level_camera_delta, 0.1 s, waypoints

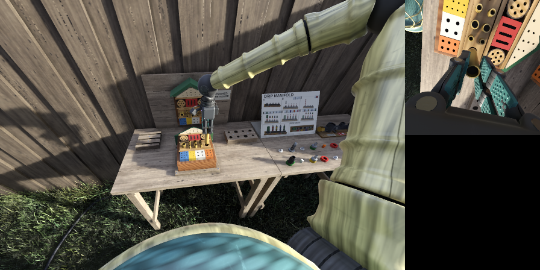R 23 455 552, 0 100 1, -12 -1 99, 20. Base. Camera 669, 0 67 74, 100 0 0

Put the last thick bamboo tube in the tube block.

R500505501500499499480 B500500500
